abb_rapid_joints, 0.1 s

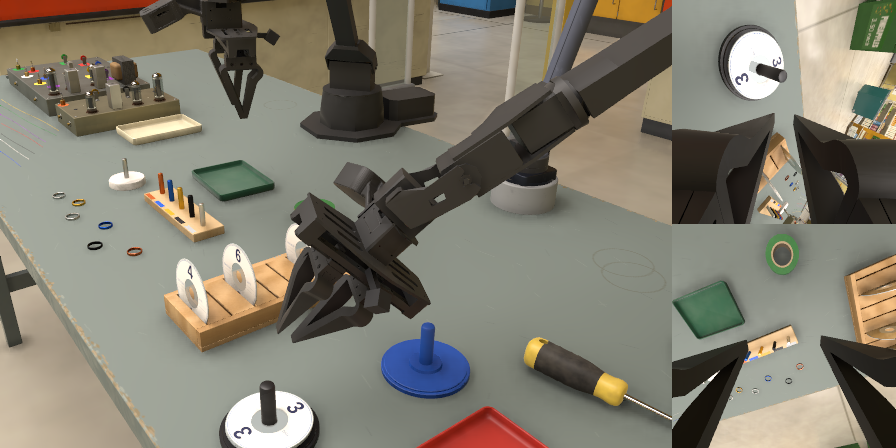R joints 44 32 50 -1 97 54, 428 -119 188, 2 0 -100, 17 99 0, 66. L joints 24 10 116 -9 9 -69, 516 269 93, 65 -27 -71, 71 -11 70, 17. Camera 708 737 444, -40 -80 -44, -89 45 0
T_ROB_R: MoveAbsJ [43.9,32.2,49.8,-0.6,97.5,53.5], vmax, fine, tool0;
T_ROB_R: g_MoveTo 66.0;
T_ROB_L: MoveAbsJ [24.4,10.1,115.8,-9.4,9.3,-69.4], vmax, fine, tool0;
T_ROB_L: g_MoveTo 17.3;

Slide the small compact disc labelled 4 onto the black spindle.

T_ROB_L: MoveAbsJ [27.0,14.7,102.5,-0.3,25.2,-66.6], vmax, fine, tool0;
